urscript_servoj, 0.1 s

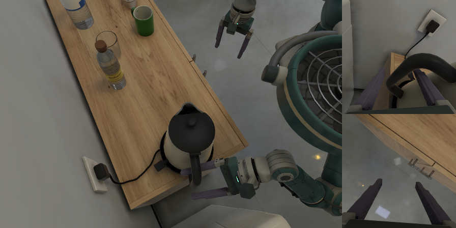R joints 91 11 -71 82 -90 104 -2, 350 -7 97, -1 10 -100, 96 -28 -4, 80. L joints -20 51 46 128 -144 73 65, 355 484 124, 78 40 -47, 62 -61 50, 66. Torso joints 423. Camera 388 533 726, 12 -35 -93, -95 -31 -1
servoj([1.5825, 0.1873, -1.2445, 1.4307, -1.5644, 1.8083, -0.0362]) # right
rq_move(0) # right
servoj([-0.3550, 0.8949, 0.7987, 2.2381, -2.5146, 1.2678, 1.1290]) # left
rq_move(45) # left
set_torso([0.423])

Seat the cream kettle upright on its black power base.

servoj([1.5833, 0.1871, -1.2440, 1.4306, -1.5638, 1.8089, -0.0360]) # right
servoj([-0.3578, 0.8918, 0.8073, 2.2487, -2.5094, 1.2782, 1.1293]) # left
